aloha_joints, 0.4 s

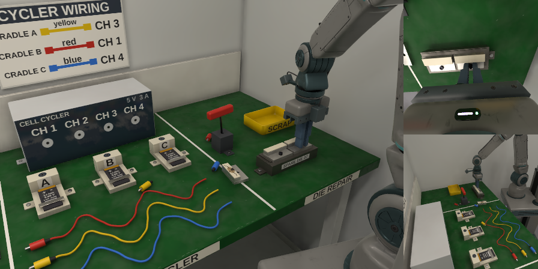R joints -17 6 -19 127 4 46 -23, 419 -3 53, 0 1 -100, 31 -95 -1, 9. Torso joints 366. Camera -254 433 489, 85 -21 -47, -25 -97 -2
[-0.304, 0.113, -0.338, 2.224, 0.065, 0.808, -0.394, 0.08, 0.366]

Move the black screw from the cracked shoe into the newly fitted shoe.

[-0.304, 0.117, -0.339, 2.222, 0.061, 0.808, -0.391, 0.00, 0.366]
